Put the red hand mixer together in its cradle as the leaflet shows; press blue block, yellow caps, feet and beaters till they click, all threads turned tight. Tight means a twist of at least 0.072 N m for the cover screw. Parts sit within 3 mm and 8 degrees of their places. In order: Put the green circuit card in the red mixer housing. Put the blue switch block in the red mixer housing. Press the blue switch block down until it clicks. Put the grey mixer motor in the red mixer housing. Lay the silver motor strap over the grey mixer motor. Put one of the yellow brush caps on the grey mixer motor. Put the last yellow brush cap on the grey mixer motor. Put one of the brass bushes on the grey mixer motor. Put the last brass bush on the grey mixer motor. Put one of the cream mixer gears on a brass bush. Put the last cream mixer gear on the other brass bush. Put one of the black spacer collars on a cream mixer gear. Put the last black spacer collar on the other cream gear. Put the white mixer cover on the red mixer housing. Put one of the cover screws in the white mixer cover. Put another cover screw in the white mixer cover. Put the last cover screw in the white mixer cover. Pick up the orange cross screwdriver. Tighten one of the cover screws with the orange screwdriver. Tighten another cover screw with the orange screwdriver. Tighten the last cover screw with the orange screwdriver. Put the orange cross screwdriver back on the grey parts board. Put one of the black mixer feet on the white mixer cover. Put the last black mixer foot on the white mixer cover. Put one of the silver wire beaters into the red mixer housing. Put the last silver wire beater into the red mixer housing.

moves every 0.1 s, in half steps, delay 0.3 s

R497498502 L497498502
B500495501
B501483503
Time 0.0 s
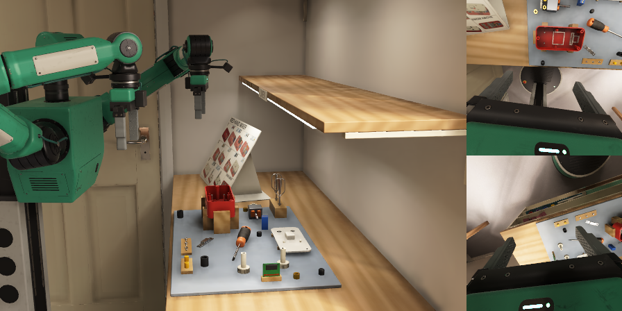C512 R435558546500600500503500600110e353520507 L471555664501600500495500400110e445516752

B502468506
B502456509
B502449510
B502447510
B502452509
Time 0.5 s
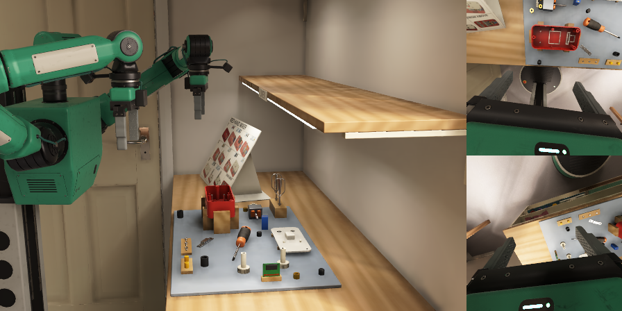C512 R437557536499600500502500600110e356520495 L471555655500600499497499400110e443516742

B502463507
B502478504
hold
hold
hold
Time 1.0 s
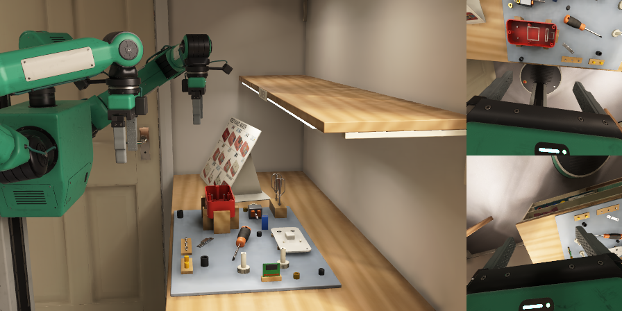C512 R441558515499600501499499600110e361520474 L471555634500600500500500400110e441516723

hold
hold
hold
hold
R497496507
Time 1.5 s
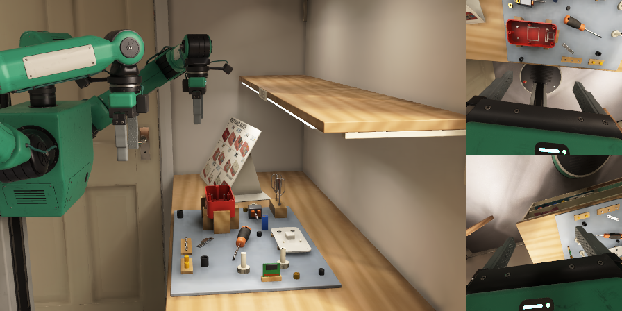C512 R441558515499600500499500600110e361520473 L471555635500600500500500400110e441516722

hold
hold
hold
R497500500
R498502497502504499500
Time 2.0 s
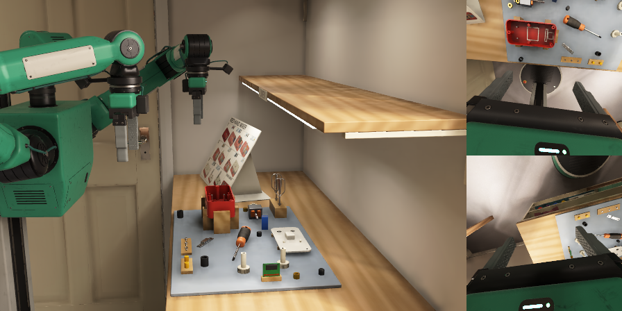C512 R441558516499600500499500600110e361520473 L471555636500600500500500400110e441516722

R498504494504508499500
R499506491507510500500e495512493
R499510488509512499500e491516491
R500516486510516497500e489524488
R500520483513518498500e491532487
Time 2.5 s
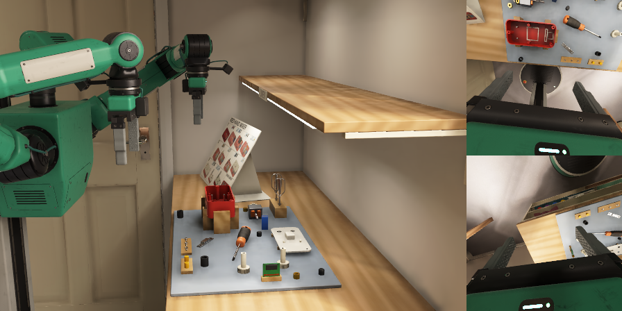C512 R442559514500600503504497600110e360523472 L471555635500600500500500400110e441516722

R502524482514520500500e491538484
R504528482517522500500e494542485
R508532484518524502500
R510538486521526502500
R512542489521526502500
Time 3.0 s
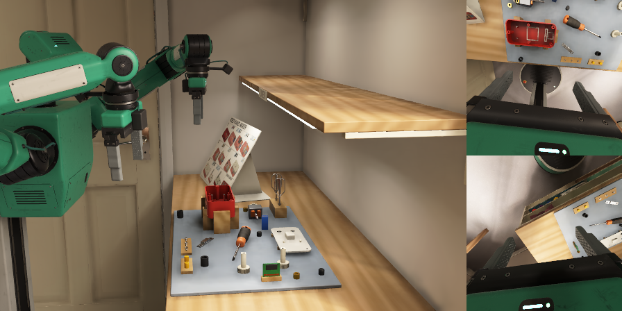C512 R443565509503599516521483596110e357532468 L471555635500600500500500400110e441516722

R517546496522524504500e507562483
R521548502522524507500e517566483
R527552510523524508500e526572484
R531554520524522510500e531568488
R535556529523520511500e542570490
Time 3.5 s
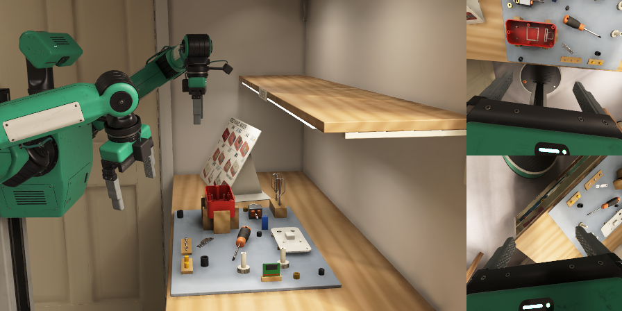C512 R448579507505592538546464581110e358548463 L471555635500600500500500400110e441516722

R539556538522520514500e549568492
R544552547520518515500
R545550556517516517500e566558502 Le502502496
R548546567514514517500e573550507
R553542578513512518500e584542511
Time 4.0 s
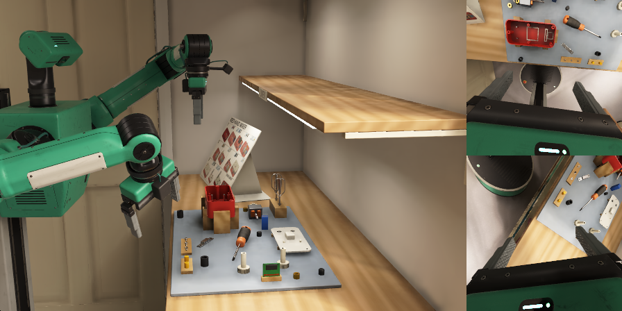C512 R458593515503584554563456565110e369565461 L471555635500600500500500400110e441516722

R549542583510510520500e588528516
R545534581504510519500e586514520
R542530583498508518500e585502523
R539526585496508518500e590496529
R538522581493508517500e586484532
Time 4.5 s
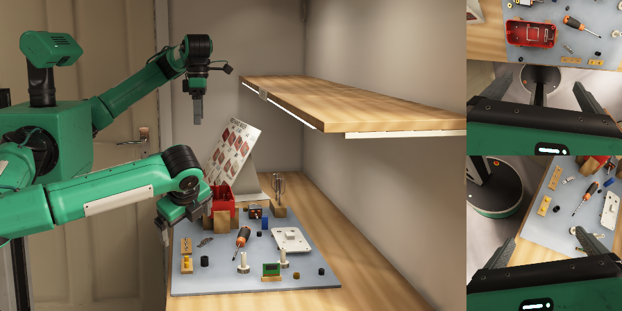C512 R472604535494578562576464553110e389574465 L471555635500600500500500400110e441516722

R533522574489508515500e579468532
R530518567485510513500e576460534
R527514559481510511500e572456539 Le502502499
R526512550478510511500e566450541
R525510539476512507500e561438545
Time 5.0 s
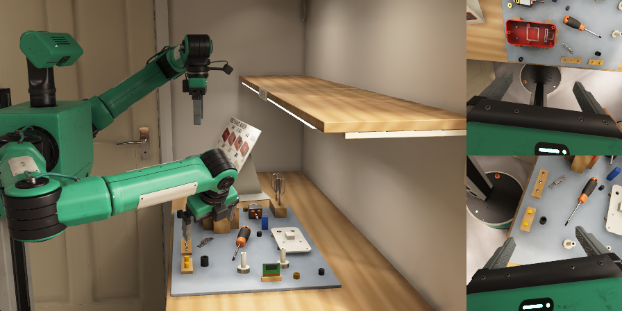C512 R482611555486582555585481549110e412568473 L471555635500600500500500400110e441516722

R525506529475514506500e550434543
R523502518473516504500e543434543
R523500508474516501500e535434542
R524498500474516499500e530436542
R524494493475516496500e525438541
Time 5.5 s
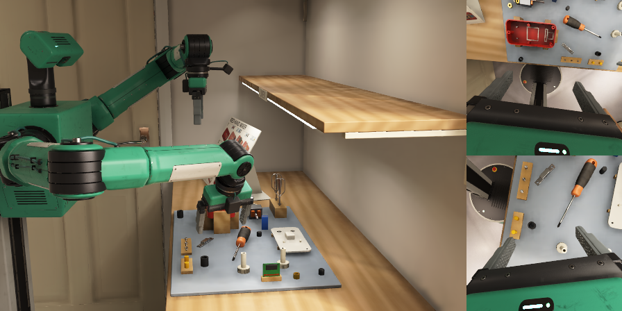C512 R489614564485591537591499541110e426552484 L471555636500600500500500400110e441516722

R524490485475516496500e519440540
R523486481477516495500e512440538
R519484479479514495500e508444536
R518482477481514494500e506450533
R518482477483514493500e504458529
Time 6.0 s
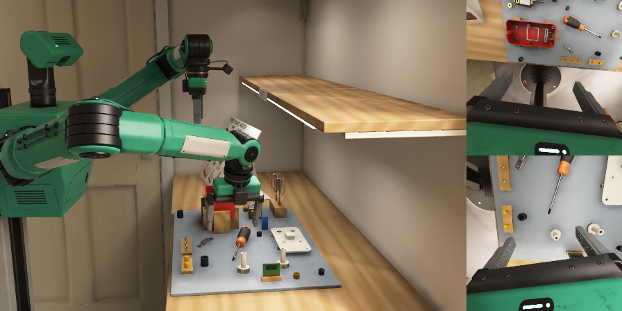C512 R496613560492598517597504526110e431535494 L471555636500600500500500400110e441516722

R514482478485512493500e501464526
R510484480488510494500e501470522
R508486484490508497500e503478518
R505488489493506497500e503486515
R504492495e503492510
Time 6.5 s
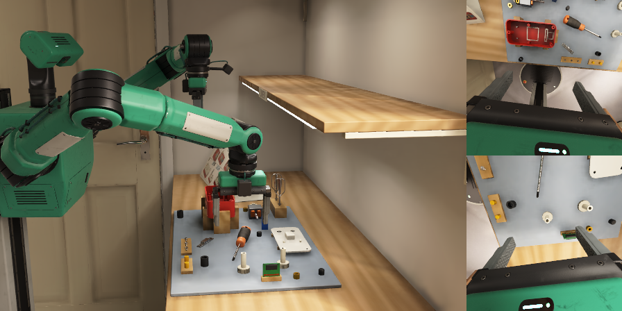C512 R501608553499600503599501513110e430523501 L471555636500600500500500400110e441516722

Re505498507
R498498501499500498500
hold
hold
hold
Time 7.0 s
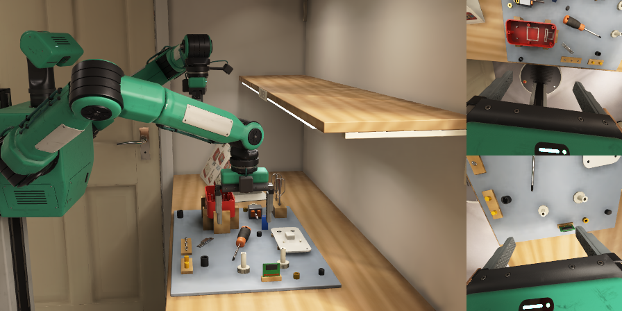C512 R502607552500600500599500511110e430521502 L471555635500600500500500400110e441516722

hold
R496496501
R494494502
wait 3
R523498491500500500460e518530497 L494508529
R548500478500500500460e530554494 L489518557
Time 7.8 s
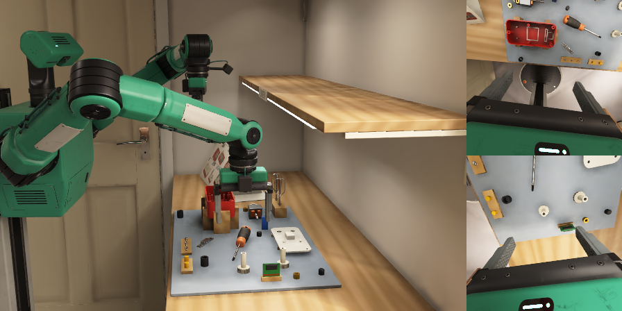C512 R502607552500600500599500511110e430520502 L471555636500600500500500400110e441516722

R561514471498502501460e537568496 L488528580
R562528470498502501480e540570504 L485534592
R551548476500500500500e537560510 L481536594
R538562480 L481536594
R520564490 L480536593
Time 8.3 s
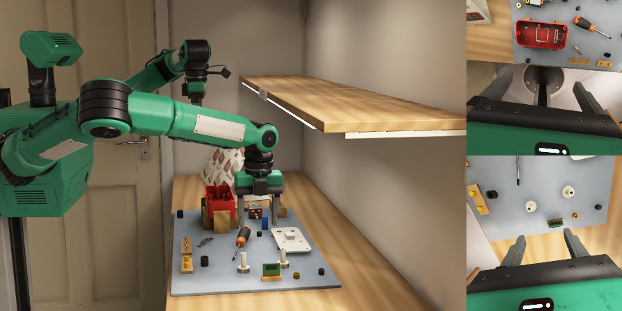C512 R514610546499600500599501510058e436533501 L469561651501600500500500400110e436521737

R507556495e517550500 L480540593
R499532498e509540496 L483542590e451542569
L485544589501500502500e448542564
R498496501 L484546585e449546559
L485550579e451546552
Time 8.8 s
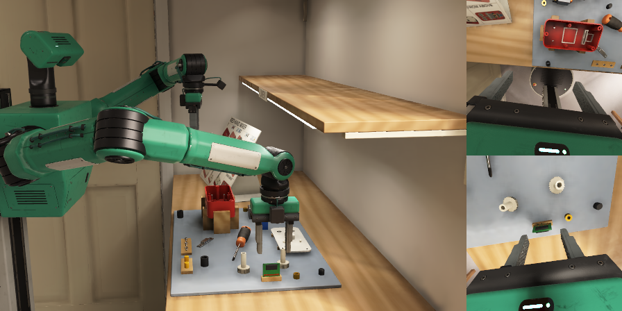C512 R520625543499600500599501511058e441545501 L465572676501600499500499400110e424533758

L489548560
L492542537
L494526516
hold
hold
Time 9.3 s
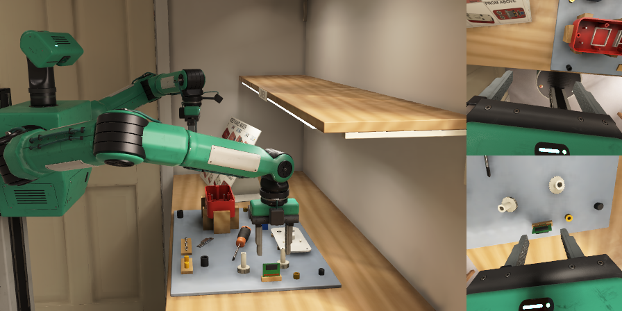C512 R520624544500600500599500511058e441545501 L462586694500600500500500400110e411543771

hold
hold
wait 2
R499498498 L497496500
hold
hold
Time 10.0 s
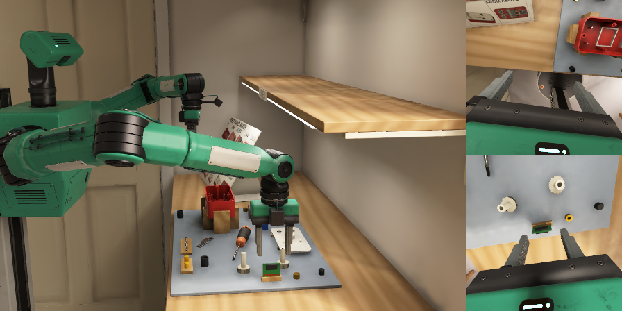C512 R520625544500600500599500511058e441545501 L462587695500600500500500400110e411544771

hold
R492516499
R488536497
R490546497
R496540498 L497498500
R497524500
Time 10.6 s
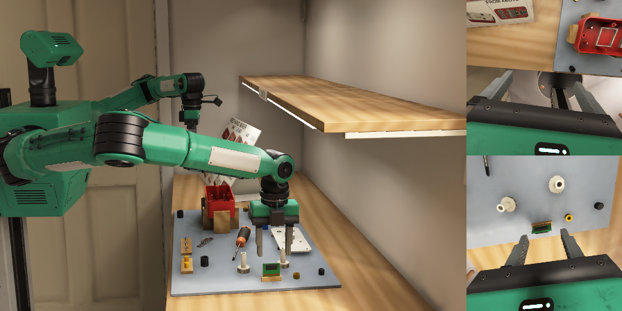C512 R519627543500600500599500511058e441546501 L462586695500600500500500400110e411544771

hold
hold
R497498500500500500460
R499498498500500500460
R499498498500500500460
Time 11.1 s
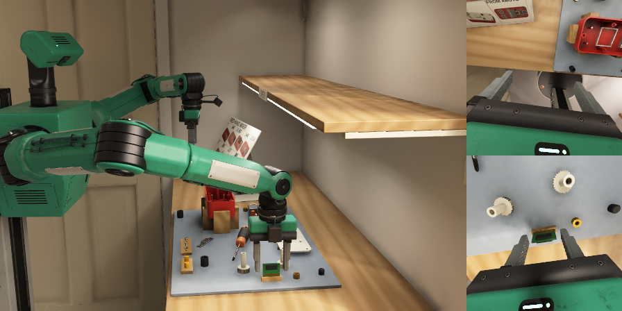C512 R519634543500600500599500511058e441549501 L462586695500600500500500400110e411544771

R497498500500500500490
R497498500500500500490
R498498501499500498490
hold
hold
hold
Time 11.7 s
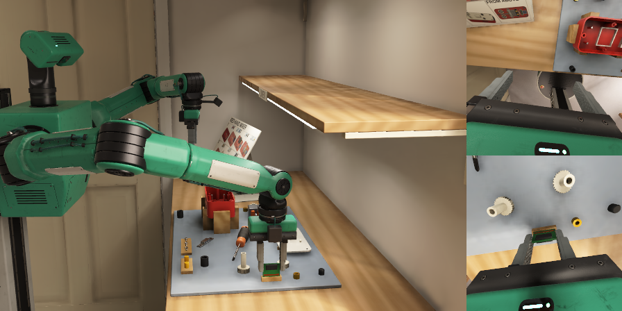C512 R519634543500600500599500511041e442549501 L462586695500600500500500400110e411544771

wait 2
R497484500
R496468501
R494446512
R488432528
R480428554e503464518
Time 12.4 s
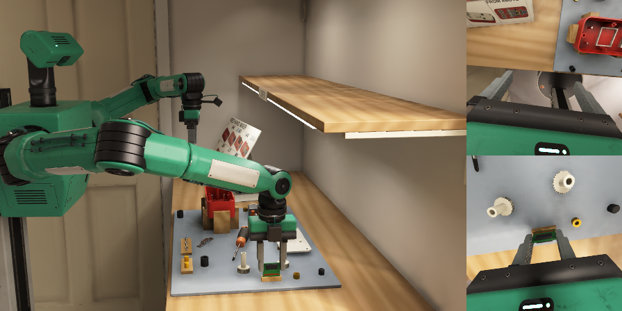C512 R519632543500600499599500511041e441548500 L462586695500600500500500400110e411544771

R472436574501500502500e507460527
R468446589
R464456597
R463466600
R463472600
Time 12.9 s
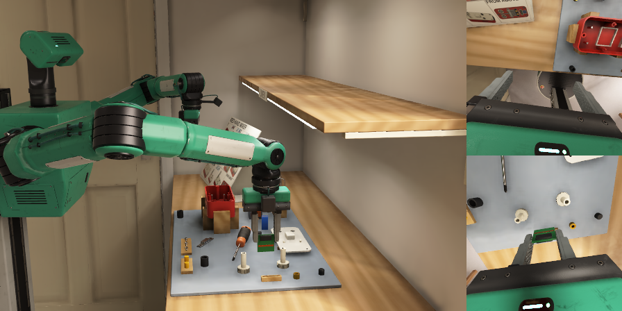C512 R514616556500600500599500511041e441538504 L462586695500600500500500400110e411544771

R463476603e523476553
R461480604e523478557
R461484604e524480561
R460486602e524484564
R461488604e523486567
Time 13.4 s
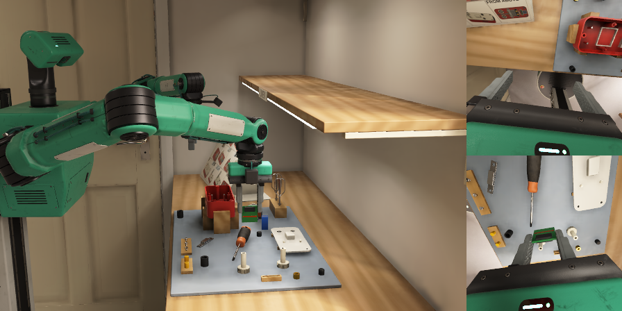C512 R505608583500600500599500510041e446531517 L462586695500600500500500400110e411544771

R461490604e524490571
R461492604e522492575
R460496602e519494578
R462498598e517498579
R466500590e515502573
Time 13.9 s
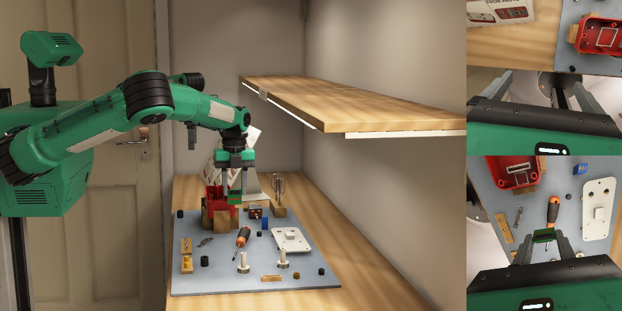C512 R495605612500600499599500510041e452526535 L462586695500600500500500400110e411544771

R473508566e512506555
R482512540e510508537
R490508517e506508518
R495502503e503506508
hold
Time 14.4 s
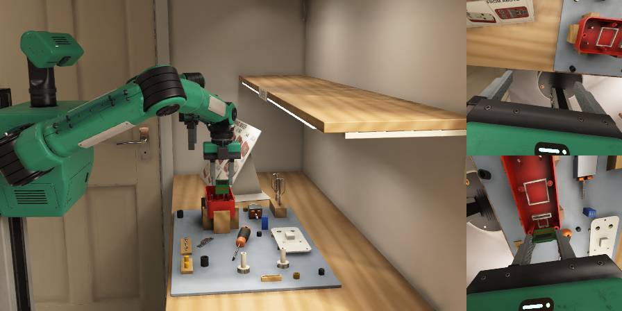C512 R487607635500600499599500510041e455526552 L462586695500600500500500400110e411544771

hold
hold
hold
hold
R499498496
hold
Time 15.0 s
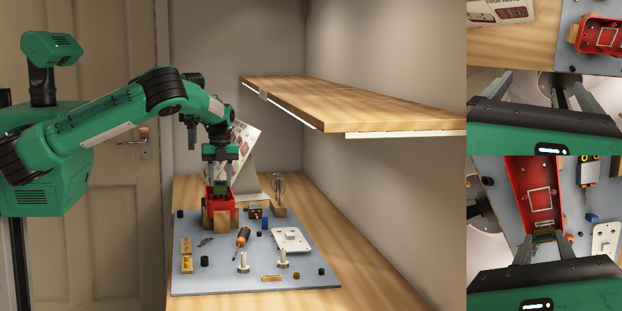C512 R486608636500600499599500510041e455526553 L462586695500600500500500400110e411544771

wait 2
R498516494
R500536490501498502500
R499546491
R499544496
R496528498
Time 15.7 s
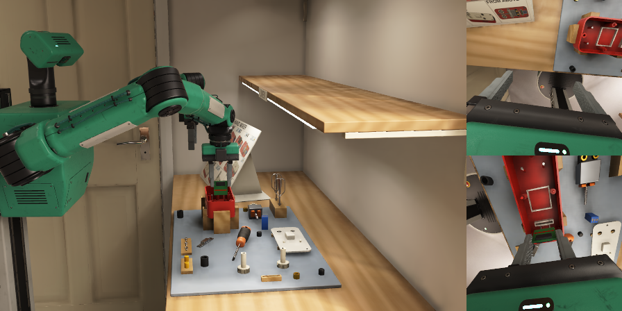C512 R486610635500600500599500511041e456528552 L462586695500600500500500400110e411544771

hold
hold
R499498498
hold
R498500501
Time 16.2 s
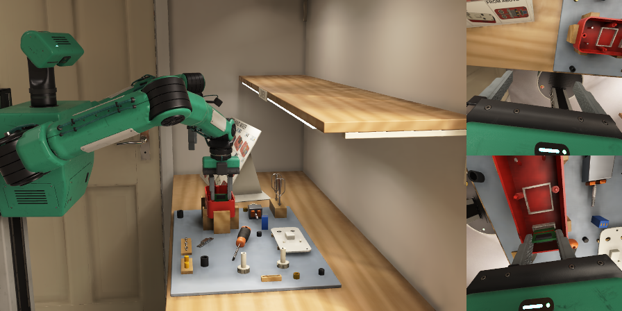C512 R486618635499600500599501511041e457532552 L462586695500600500500500400110e411544771

R497502502
R497502500
R498502497
R497504495
R498504497
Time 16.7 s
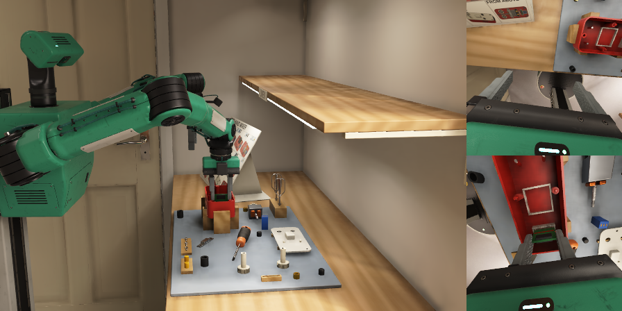C512 R487619635499600500599501511041e457532553 L462586695500600500500500400110e411544771

R498504497
R497506500
R497506500
R499506498
R498506497
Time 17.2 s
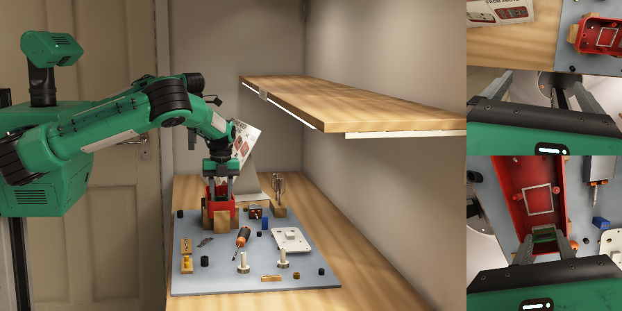C512 R486620635499600500599501511041e458533553 L462586695500600500500500400110e411544771

R498506497
R498504497
hold
hold
hold
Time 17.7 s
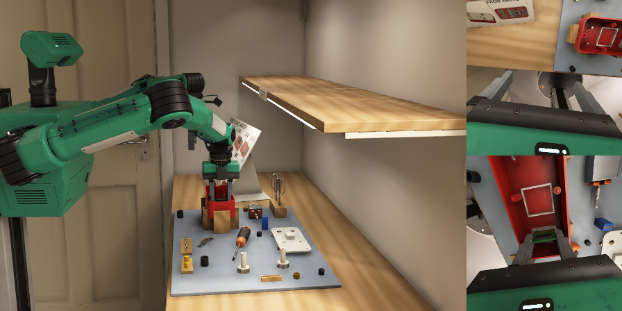C512 R486622635499600500599501511041e458534553 L462586695500600500500500400110e411544771

R499498498499502498510
R499498498499502498507
R497498500500500500500
hold
R499486498
R498464497
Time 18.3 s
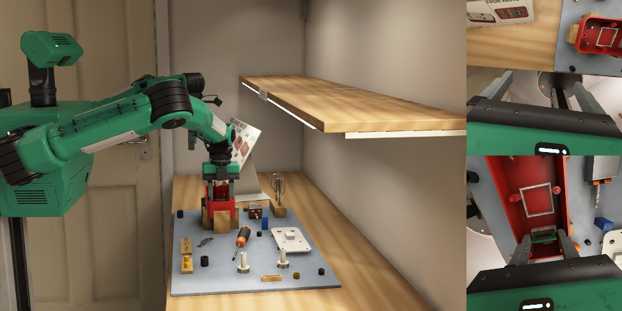C512 R486622635500600499599500510048e458534553 L462586695500600500500500400110e411544771

R503452498e492478499
R513456498502502499500e494482502
R534464496500504500488
R556474492500506500500
R573488492500508500500
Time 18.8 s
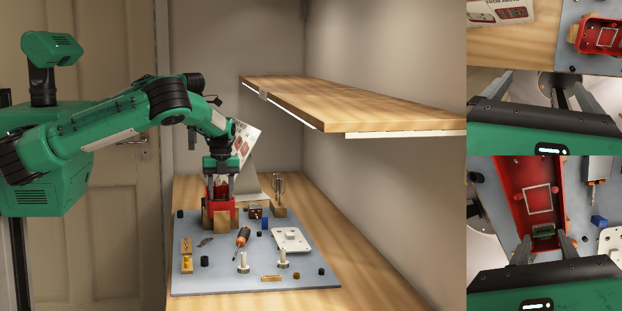C512 R487615635500600500599500511048e456530553 L462586695500600500500500400110e411544771

R585502491500510500500
R583516492500512500500
R579530493502510499500
R564544494502508499500
R550554494499506498500
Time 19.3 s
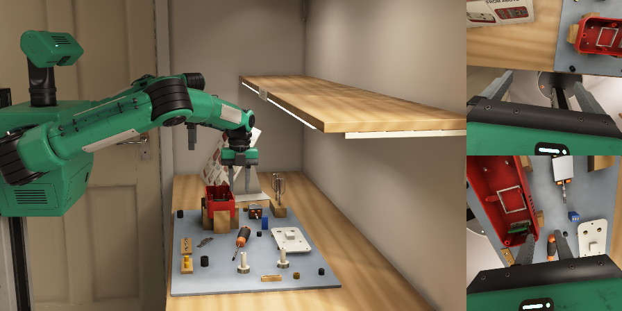C512 R508612634499600500600501502036e459536557 L462586695500600500500500400110e411544771

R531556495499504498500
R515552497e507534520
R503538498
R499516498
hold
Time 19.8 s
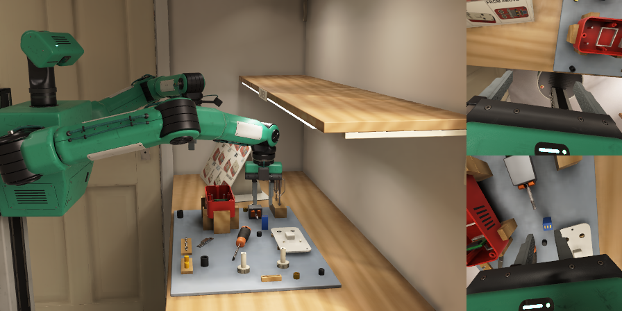C512 R520624633499600500600501497036e462547564 L462586695500600500500500400110e411544771

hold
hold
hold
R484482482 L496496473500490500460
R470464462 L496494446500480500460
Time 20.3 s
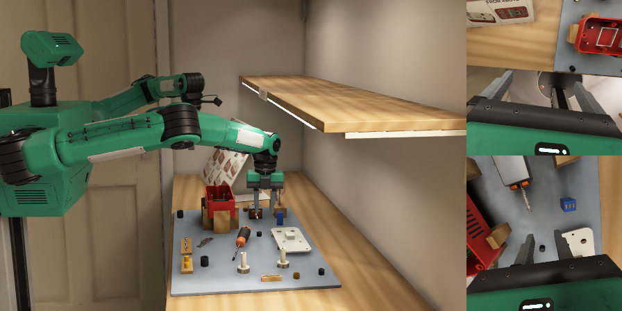C512 R520628633500600500600500497036e462548564 L462586695500600500500500400110e411544771

R457458440 L511502426500464500460e557472452
R448460427 L531516419500446500460e565472444
R444464422 L547530422500436500500e571482437
R441468421500500500500 L557540428500434500500e570490436
R439470421 L564542432500434500500
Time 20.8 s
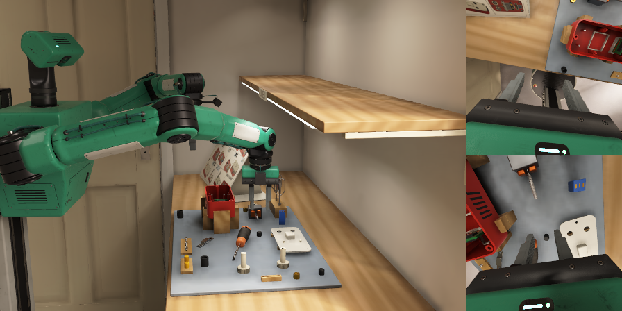C512 R514622624500600500600500497036e459539549 L464587683500600500521500402056e421539763

R439470421 L570544436500434497500
R439474418e459474419 L574546438500438497500
R439474418e454474422 L577548443499442498500
R439474418 L580548448499446498500
R439476418 L584548452500448497500
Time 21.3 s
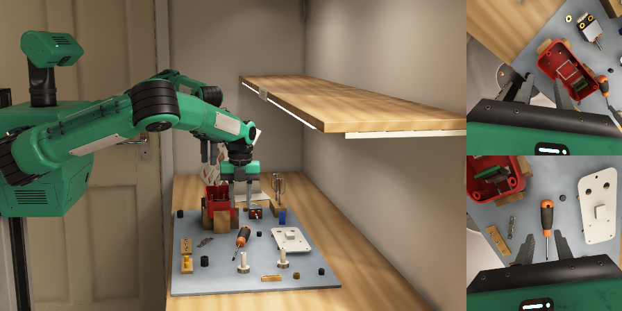C512 R496613600501600500600500497036e449529525 L483599663499600500577501436036e439538744

R439476418 L585548457500452497500
R439476418 L587548460499458498500e544528424
R439478418497500500500 L590546465499464498500
R438478416e429500428 L593544468500470497500
R440478420e426506430 L592544474500478497500
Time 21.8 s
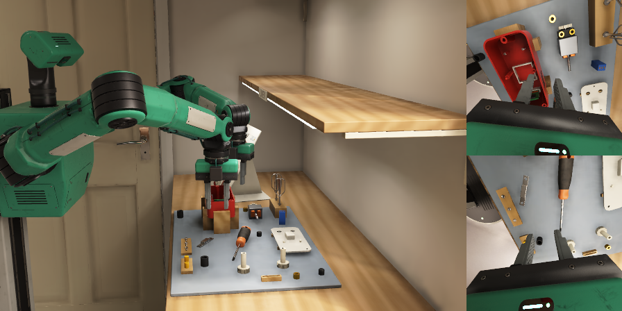C512 R482608581500600501600500497036e433526502 L503611651499600500597501474036e452543725

R440478423 L591542479499484498500
R449484436e440534440 L572536488499490498500
R464488452e459542453 L550530494
R479492473 L524518500
L508506504
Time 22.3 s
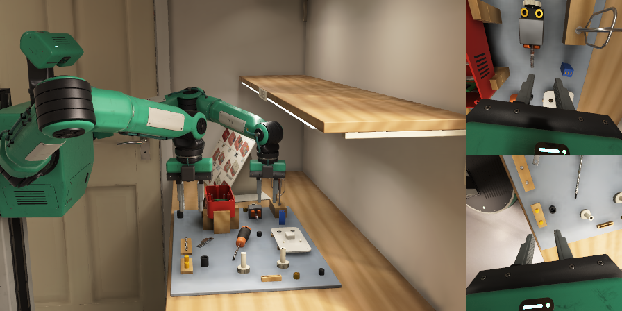C512 R466603560501600501600499497036e413530483 L528623643499600500600501497036e461554704

hold
hold
hold
hold
hold
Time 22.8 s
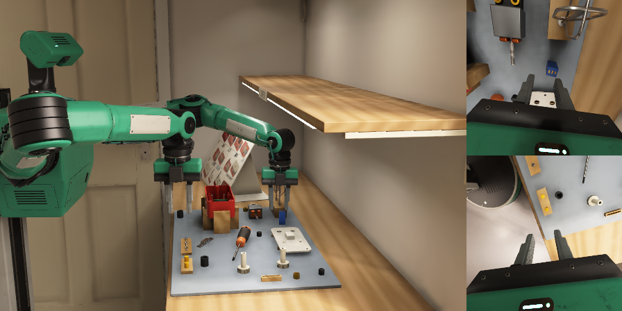C512 R463602555500600500600500497036e410533479 L533627643500600500600500498036e462557701

R498498504
hold
hold
hold
L505492511500498500500
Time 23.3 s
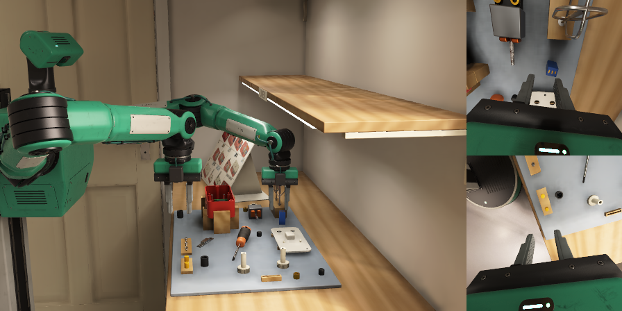C512 R463602555500600500600500497036e410533479 L533627643500600500600500498036e462557701

L514486520500496500500
L513494518500496500500
L508506514500496500500
L503506508
hold
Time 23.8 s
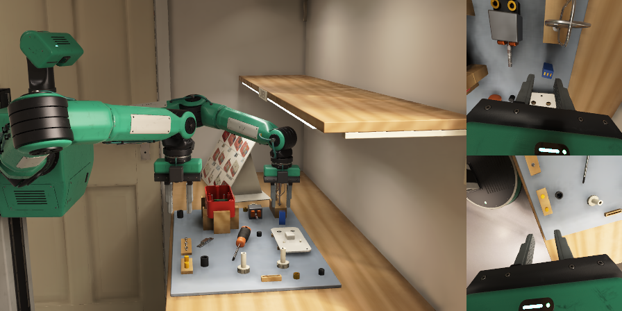C512 R463602555500600500600500497036e410533479 L536625645500600500600500500036e462557701

hold
L497498502
hold
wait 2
L498498504
hold
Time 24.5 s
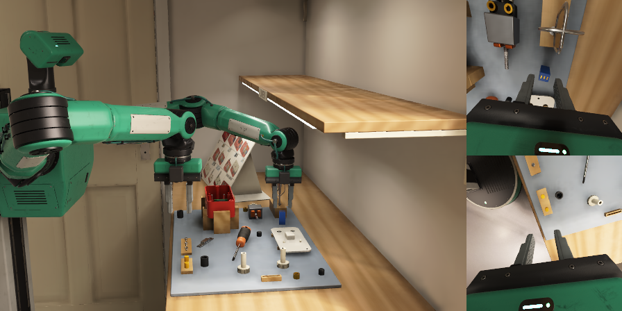C512 R463602555500600500600500497036e410533479 L536626646500600500600500501036e462557701

hold
L497498502
hold
L497506502500504500500
L497518500500510500500
L497528500499510498500
L497528502
L498522504502502499500
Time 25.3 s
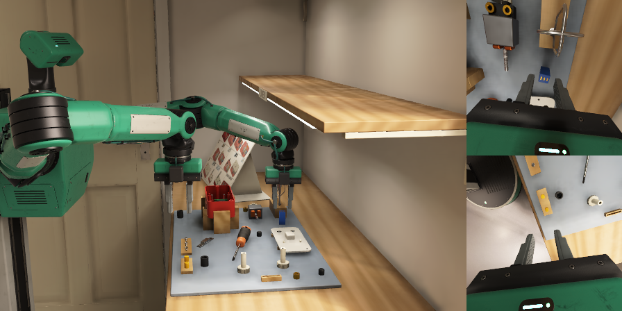C512 R463602555500600500600500497036e410533479 L536628646499600500600501497036e462559701

hold
L497500500500500500500
hold
L497498502500500500464
hold
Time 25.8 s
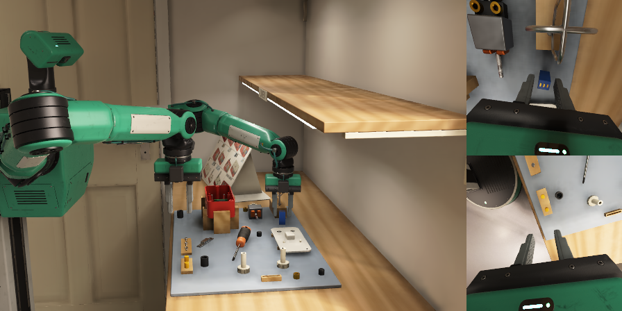C512 R463602555500600500600500497036e410533479 L536633646500600500600500495036e462561701

hold
hold
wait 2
L490480493
L478460479
R497496502 L458448461500498500500
